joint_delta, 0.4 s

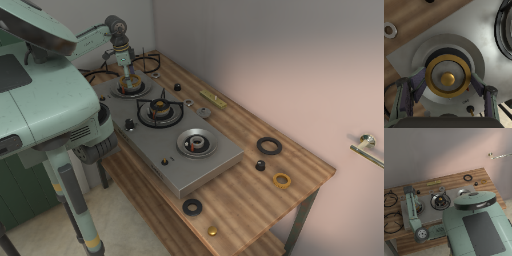R joints -104 101 73 103 -108 -98 27, 547 356 107, 9 -5 -99, -50 -87 0, 92. Torso joints 610. Base. Camera 25 -737 840, 47 59 -65, 79 -62 1

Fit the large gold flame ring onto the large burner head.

R500499500499501500502512 B500500500
